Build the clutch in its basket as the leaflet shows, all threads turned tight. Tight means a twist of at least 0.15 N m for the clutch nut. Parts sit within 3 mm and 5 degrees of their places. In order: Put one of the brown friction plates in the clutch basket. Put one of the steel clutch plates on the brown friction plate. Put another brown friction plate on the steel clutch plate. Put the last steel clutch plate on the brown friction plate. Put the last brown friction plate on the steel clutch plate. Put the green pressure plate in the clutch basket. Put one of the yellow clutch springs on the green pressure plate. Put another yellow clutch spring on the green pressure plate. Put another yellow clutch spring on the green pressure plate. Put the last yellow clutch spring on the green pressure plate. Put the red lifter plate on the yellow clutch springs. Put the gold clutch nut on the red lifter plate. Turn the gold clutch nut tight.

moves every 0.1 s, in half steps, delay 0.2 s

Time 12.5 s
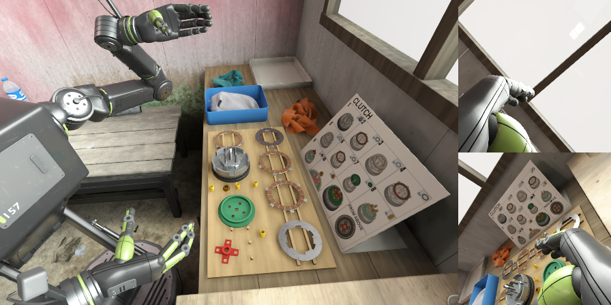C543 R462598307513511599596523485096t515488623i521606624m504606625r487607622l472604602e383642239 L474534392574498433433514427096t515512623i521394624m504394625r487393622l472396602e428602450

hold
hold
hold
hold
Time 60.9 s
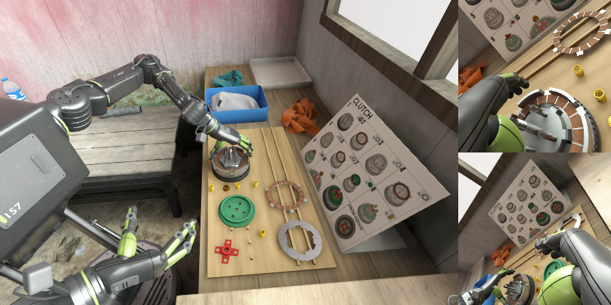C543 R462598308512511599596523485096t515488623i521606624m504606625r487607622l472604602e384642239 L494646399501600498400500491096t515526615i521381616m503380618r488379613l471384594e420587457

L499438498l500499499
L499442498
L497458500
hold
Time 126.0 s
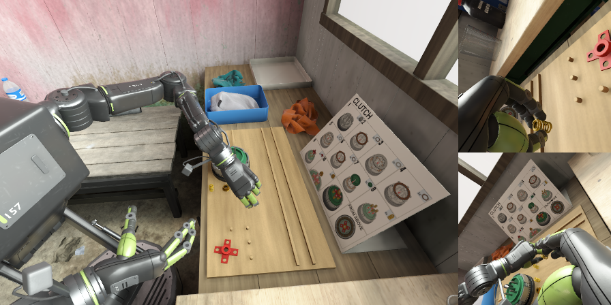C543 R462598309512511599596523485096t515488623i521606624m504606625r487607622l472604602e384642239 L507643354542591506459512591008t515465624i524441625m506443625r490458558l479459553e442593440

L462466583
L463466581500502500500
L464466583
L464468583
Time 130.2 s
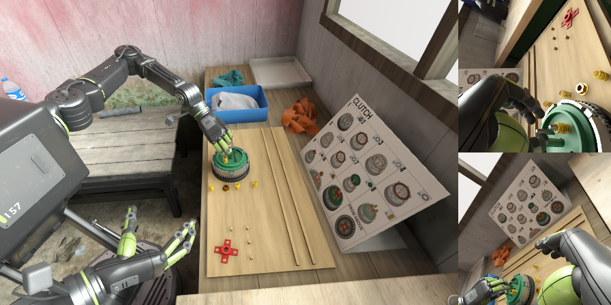C543 R462598308512511599596523485096t515488623i521606624m504606625r487607622l472604602e384642239 L489636396541591506461512591018t515470624i523437625m506436625r490460564l478460558e403581462

Ll501501501
hold
L502488496t500504500i500496500m500496500
L508472491500496500500
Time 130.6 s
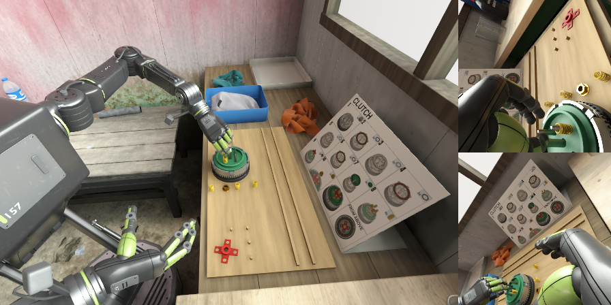C543 R462598309512511599596523485096t515488623i521606624m504606625r487607622l472604602e384642239 L489636397541591506461512591018t515470624i523437625m506436625r490460566l479461560e403581462

L527470476500490500500
L552486456502482499500
L570510443500476497500
L573532441499474498500
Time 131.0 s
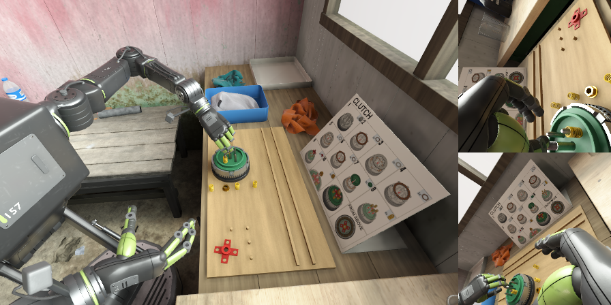C543 R462598309512511599596523485096t515488623i521606624m504606625r487607622l472604602e384642239 L493632393541591508456512589026t514474624i523433625m506433625r490460566l479461560e411583460

L565548447500474500500
L553556454502474499500
L539554466500478497500e557524459
L524546478500484497500
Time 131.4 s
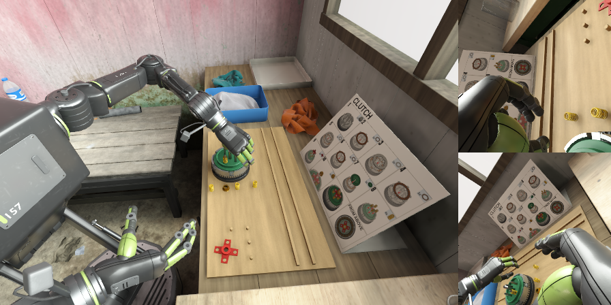C543 R462599308512512599596523485096t515488623i521606624m504606625r487607622l472604602e384642239 L509640382538591516439512579026t515474624i523433625m506432625r490460566l479461560e430589450

L511530488500490497500
hold
hold
hold
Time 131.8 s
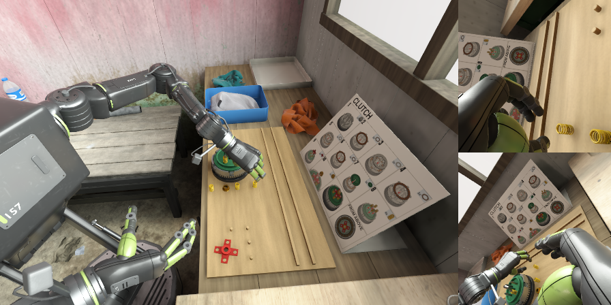C543 R462598308512511599596523485096t515488623i521606624m504606625r487607622l472604602e384642239 L514649378537590520431512572026t515474624i523433625m506432625r490460566l479461560e435592446

L500516500
L501534502
L500538500
L502534499
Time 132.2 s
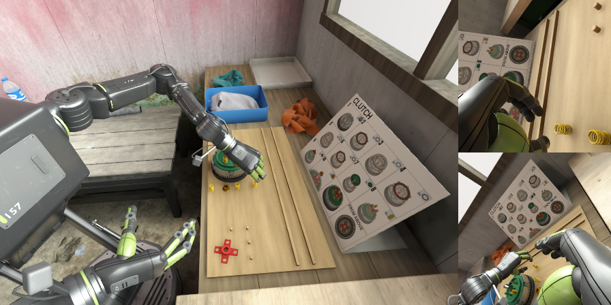C543 R462598308512511599596523485096t515488623i521606624m504606625r487607622l472604602e384642239 L514652378538590520431512572026t515474624i523433625m506432625r490460566l479461560e436594446

L502528499
L500520500500502500500
hold
L499500498
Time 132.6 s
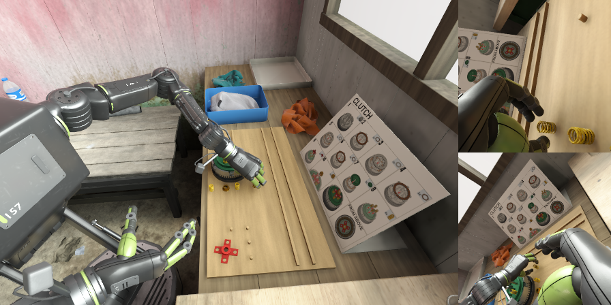C543 R462598308512511599596523485096t515488623i521606624m504606625r487607622l472604602e384642239 L515659378538590520432512572026t515474624i523433625m506432625r490460566l479461560e437596445

hold
hold
Lt500496501i500505500m500505500
hold
Li500506500m500505500
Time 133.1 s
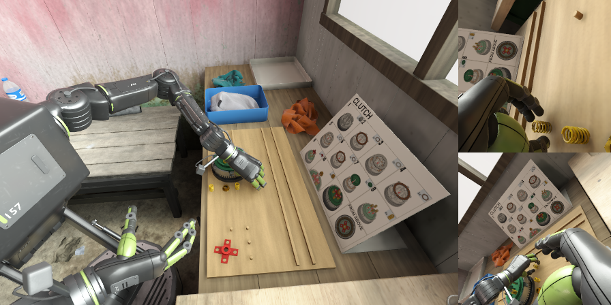C543 R462598308512511599596523485096t515488623i521606624m504606625r487607622l472604602e384642239 L515660378538590520432512572025t515473624i523433626m506433625r490460566l479461560e437596444

Lt500495500i500506500m500505500
Lt500494500i500506500m500505500
Lt500494500i500506500m500505500
Lt500499500i500502500m500505500
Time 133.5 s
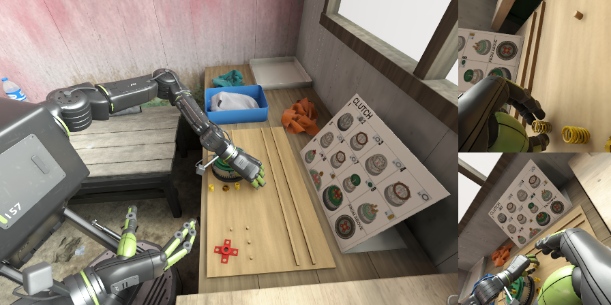C543 R462598308512511599596523485096t515488623i521606624m504606625r487607622l472604602e384642239 L515660378538590520432512572012t515468625i524441626m506440625r490460566l479461560e437596444

Li500501499m500505500
Lt501493498i499504499m500501499l500500499
Lt502488496i499505498m500501498r500500497l500500497
Lt501490498i499504499m500500499
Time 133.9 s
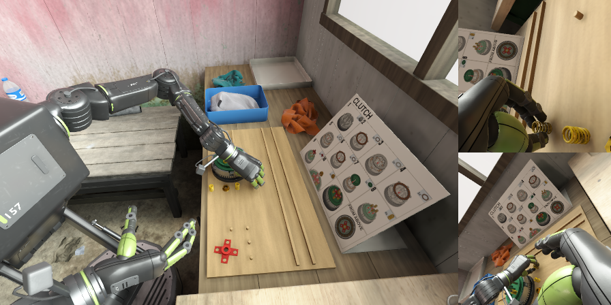C543 R462598308512511599596523485096t515488623i521606624m504606625r487607622l472604602e384642239 L515660378538590520432512572010t514468625i524442626m506444626r490460566l479461560e437596444

Lt501493498
Li499505499m500503499r500500497l501499498
Ll501499498
hold
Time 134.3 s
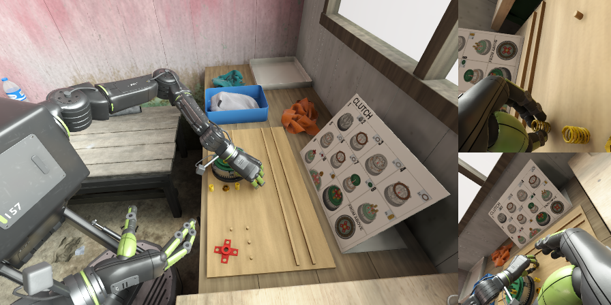C543 R462598308512511599596523485096t515488623i521606624m504606625r487607622l472604602e384642239 L515660378538590520432512572008t514465625i524442626m506442626r490460563l479461557e437596444

L497494500t501493498i499505498r499499498l500499498
L497482500
L499466498
L497448500500498500500r500499499l500500499
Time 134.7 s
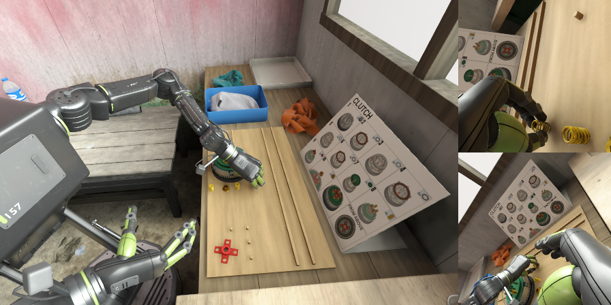C543 R462598308512511599596523485096t515488623i521606624m504606625r487607622l472604602e384642239 L515659378537591520432512572008t514466625i524442626m507443625r490459560l479460555e436596445

L494436502t501492498r500499499
L485426517500496500500
L475422536r500499499
L464426555500496500500
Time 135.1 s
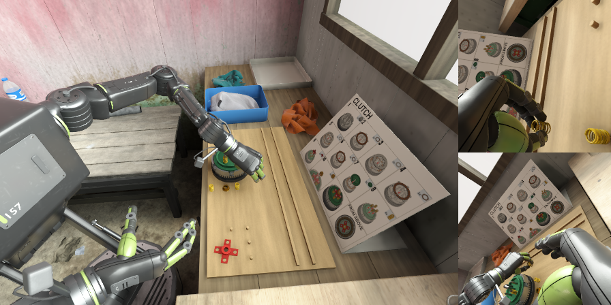C543 R462598308512511599596523485096t515488623i521606624m504606625r487607622l472604602e384642239 L514648379537591520431512572008t514466625i524442626m507443625r490458559l478459553e434591448

L458436565500496500500i499506498r500500499l500500499
L454448571500496500500r500500499
L453462569501496502500l500499499
L456484564
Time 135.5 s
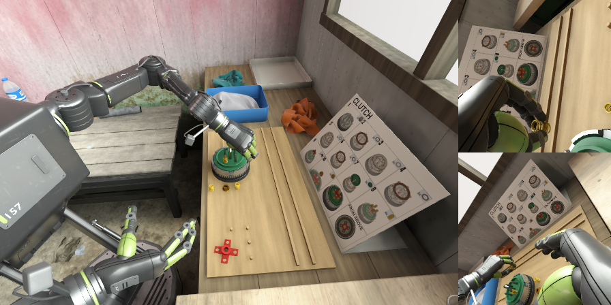C543 R462598309512511599596523485096t515488623i521606624m504606625r487607622l472604602e384642239 L505632394537590521429513569008t514465625i524443626m507443625r490458558l478459553e420585457

L464506555500498500500
L478522533
L489526512500498500500
L497518503
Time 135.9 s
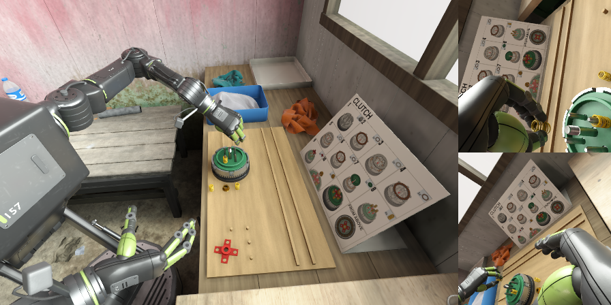C543 R462598309512511599596523485096t515488623i521606624m504606625r487607622l472604602e384642239 L498632405537590522428512568008t514466625i524443626m507443625r490458558l478459552e407582461

hold
hold
L497496497
hold
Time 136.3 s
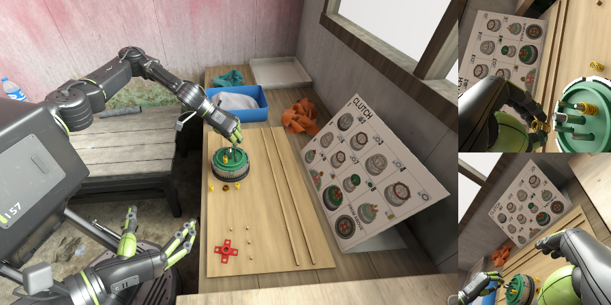C543 R462598308512511599596523485096t515488623i521606624m504606625r487607622l472604602e384642239 L497635406536590523427512567008t514466625i524443626m507443625r490458558l478459552e407582461

L495498497
L491502495
L492508496
L496512498t502492498m499504498
L498516501
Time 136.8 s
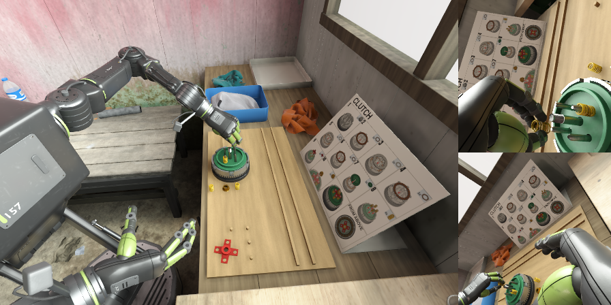C543 R462598308512511599596523485096t515488623i521606624m504606625r487607622l472604602e384642239 L496636405536590523427512567008t514466625i524443626m507443625r490458558l478459552e407581462

L498520501
L500522500
L500520500
L497512500
